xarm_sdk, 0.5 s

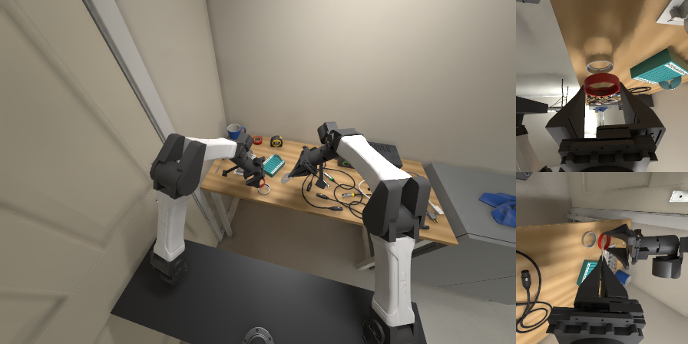R 460 -5 970, -3 69 -72, 5 72 69, 0. L 488 138 852, 14 -64 -76, 98 21 0, 61. Camera 28 19 1501, 61 15 -78, 24 -97 0
right.set_servo_cartesian([459.8, -5.2, 969.9, 136.1, -3.3, 178.8])
right.set_gripper_position(0)
left.set_servo_cartesian([487.8, 137.7, 852.4, 179.7, 40.6, 101.9])
left.set_gripper_position(689)

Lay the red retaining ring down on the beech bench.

right.set_servo_cartesian([464.2, 1.0, 958.3, 136.0, -3.0, 178.9])
left.set_servo_cartesian([460.9, 74.6, 877.5, 176.8, 51.0, 88.7])
left.set_gripper_position(643)
